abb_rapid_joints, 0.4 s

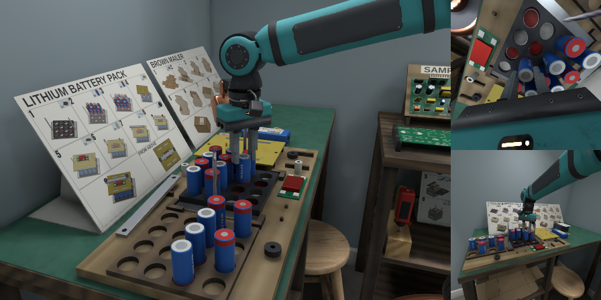R joints -5 -6 112 0 74 42, 580 42 902, 0 0 -100, 61 79 0, 31. Camera 289 711 1217, 42 -83 -38, -90 -45 -1
MoveAbsJ [-4.7,-6.3,112.4,-0.1,73.8,42.3], vmax, fine, tool0;
g_MoveTo 30.9;

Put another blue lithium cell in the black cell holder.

MoveAbsJ [-4.7,-6.3,113.0,-0.1,73.2,42.3], vmax, fine, tool0;
g_MoveTo 24.8;
